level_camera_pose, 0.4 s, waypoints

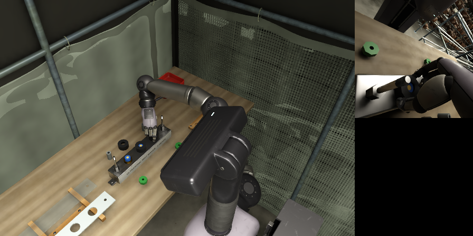R -102 914 827, 0 100 0, 11 0 -99, 27, tips 13 12 105, 13 66 106, 5 36 63, -8 34 55. Base. Camera 977, -1 71 71, 100 1 0
R475729457500600500511500401027t500500500i500500500m500500500r500500500 B500500500

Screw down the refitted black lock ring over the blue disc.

R475729457501600500435501424009t501513498i501484497m500500497r500500498
